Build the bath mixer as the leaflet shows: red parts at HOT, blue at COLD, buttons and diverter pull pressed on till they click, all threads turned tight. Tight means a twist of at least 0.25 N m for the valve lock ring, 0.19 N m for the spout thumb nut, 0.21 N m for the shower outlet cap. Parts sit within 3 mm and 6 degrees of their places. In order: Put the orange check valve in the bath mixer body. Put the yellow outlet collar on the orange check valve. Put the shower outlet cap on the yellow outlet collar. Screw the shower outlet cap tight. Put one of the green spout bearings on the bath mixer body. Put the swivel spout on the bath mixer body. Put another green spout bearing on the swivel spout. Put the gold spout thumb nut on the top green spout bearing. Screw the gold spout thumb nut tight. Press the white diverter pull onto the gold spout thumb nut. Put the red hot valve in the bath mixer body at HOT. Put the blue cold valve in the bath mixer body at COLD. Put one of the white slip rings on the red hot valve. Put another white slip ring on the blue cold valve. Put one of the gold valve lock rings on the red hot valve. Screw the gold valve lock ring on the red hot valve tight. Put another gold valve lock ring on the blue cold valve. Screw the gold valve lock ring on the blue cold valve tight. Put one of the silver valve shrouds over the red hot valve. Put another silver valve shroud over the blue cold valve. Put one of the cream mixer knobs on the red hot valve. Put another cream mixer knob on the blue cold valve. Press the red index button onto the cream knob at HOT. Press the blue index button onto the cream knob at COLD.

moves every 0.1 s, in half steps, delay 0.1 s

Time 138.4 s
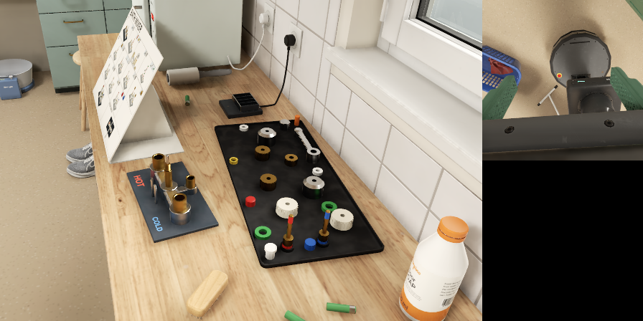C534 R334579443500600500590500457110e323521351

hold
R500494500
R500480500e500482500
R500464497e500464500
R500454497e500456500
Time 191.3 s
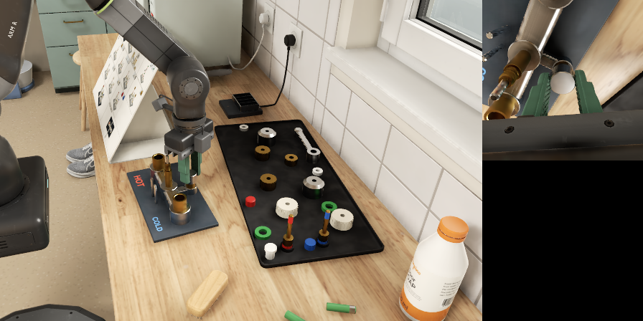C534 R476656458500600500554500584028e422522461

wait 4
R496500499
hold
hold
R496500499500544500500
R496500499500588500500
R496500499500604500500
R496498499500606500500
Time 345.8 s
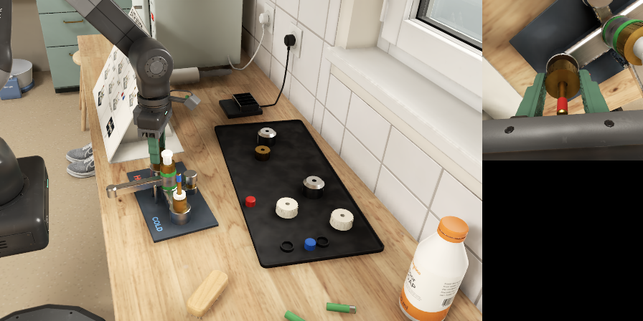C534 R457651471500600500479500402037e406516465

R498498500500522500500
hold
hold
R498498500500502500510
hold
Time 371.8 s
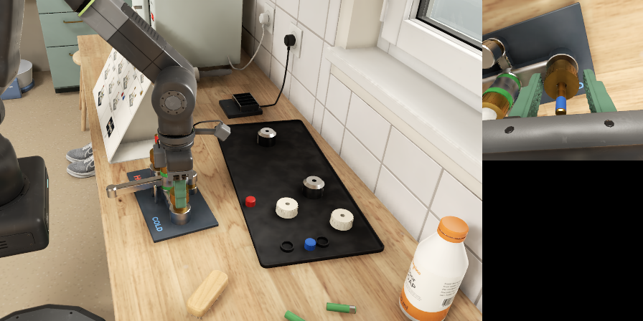C534 R473651435500600500531500405047e418519449

R498500500500392500500
R498498500500392500500
R498498502500392500500
R498498502500398500500
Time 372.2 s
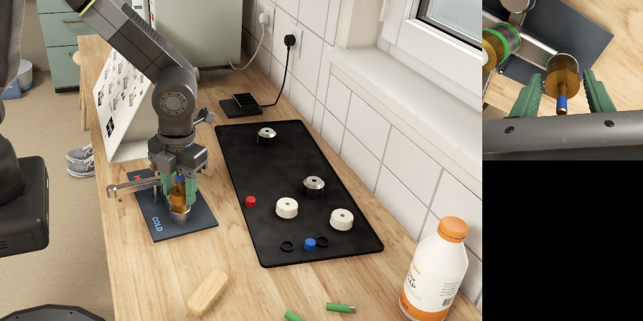C534 R473651435500600500590500457047e418519449

R498500500500436500500
R498500500500478498500
hold
R498498502500500500460
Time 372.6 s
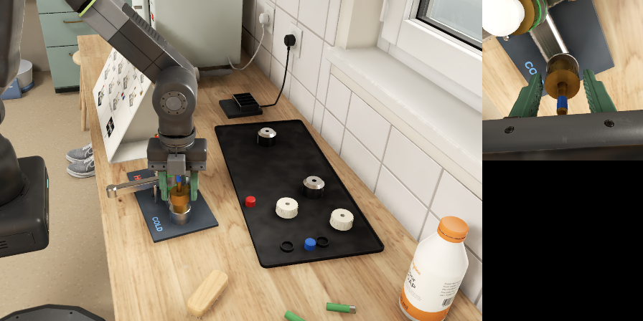C534 R473651435500600500600500505047e418519449

R498498500500500500460
R498498500500500500460
hold
hold
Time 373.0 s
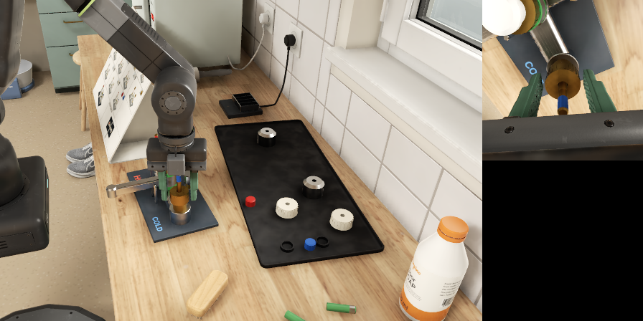C534 R473651435500600500600500505038e418519449

R498500502500500500490
R498500502500500500490
R498500502500500500490
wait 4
R498500500500546500500
R498500500500592500500
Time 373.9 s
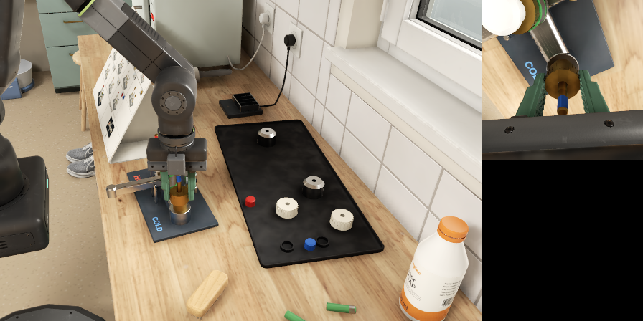C534 R473651435500600500600500501037e418519449

R498500500500608500500
R498498502500608500500
R498498500500608500500
R500498500500608500500
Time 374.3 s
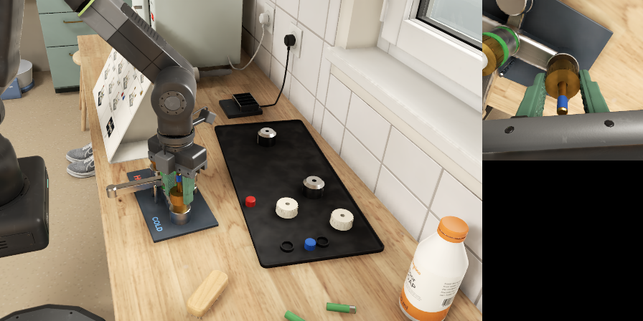C534 R473651435500600500577500436037e418519449

R500498500500608500500
R500498500500608500500
R500498500500608500500
R500498500500610500500
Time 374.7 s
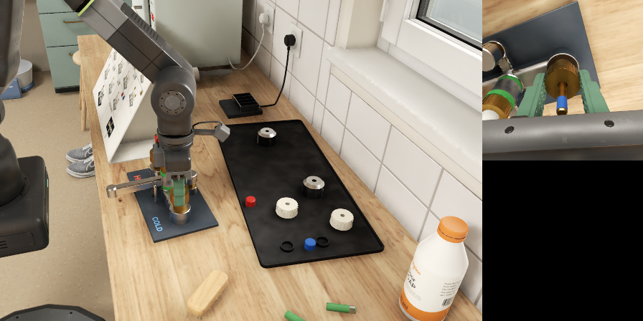C534 R473651435500600500496500400037e418519449

R500498500500610500500
R500498498500608500500
R500498498500608500500
R498498498500608500500
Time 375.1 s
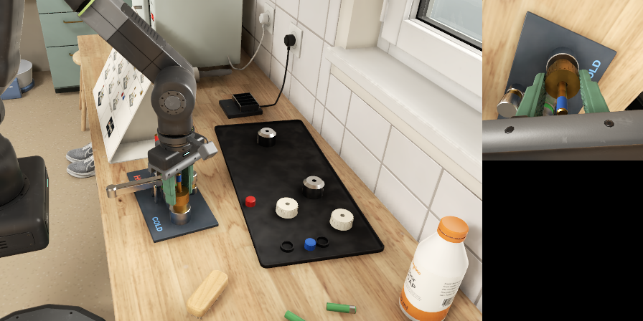C534 R473651435500600500431500427037e418519449

R498498498500608500500
R498498498500608500500
R498498498500608500500
R498498498500608500500
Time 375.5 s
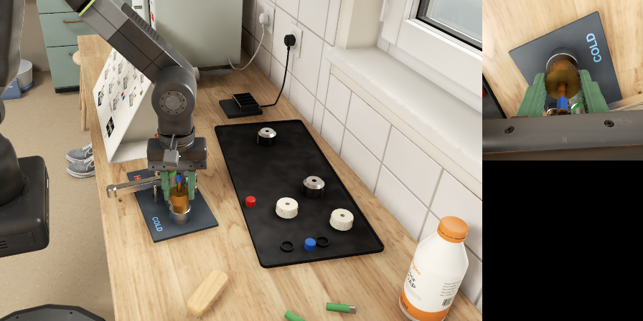C534 R473651435500600500400500500037e418519449

R498498498500610500500
R496498497500610500500
R496498497500608500500
R496498497500600502510
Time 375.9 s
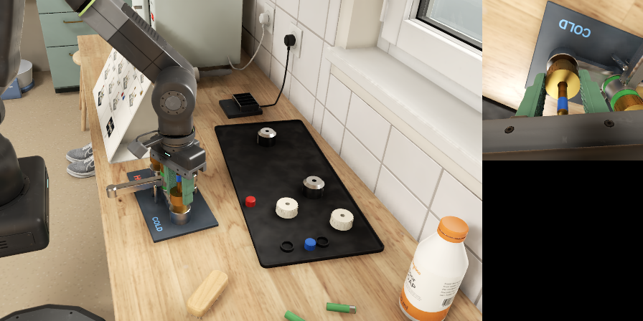C534 R473651435500600500432500574037e418519449

R496498497500564502500
hold
hold
hold
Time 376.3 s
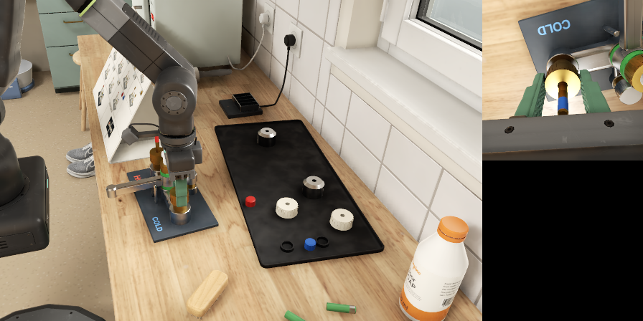C534 R473651435500600500475500597047e418519449

R498498502
R498498502500492500500
R498498502500456498500
R498498500500418500500
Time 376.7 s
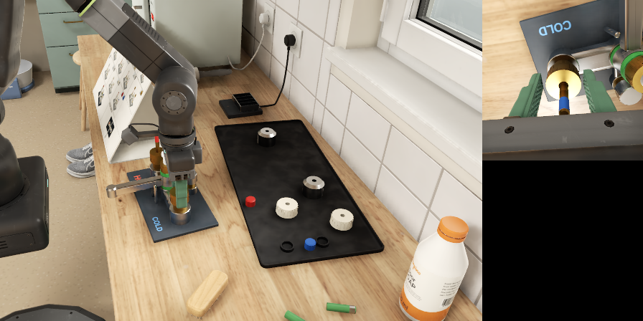C534 R473651435499600500472500596047e418519449

R498500500500400500500
R498500500500396500500
R498498502500396500500
R498498502500396500500
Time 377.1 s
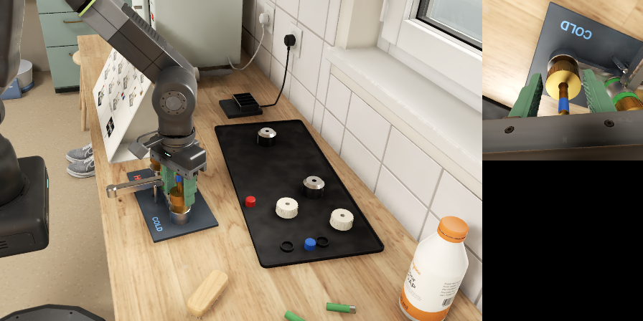C534 R473651435500600500412500548047e418519449

R498498500500396500500
R498500500500396500500
R498500500500398500500
R498498502500398500500
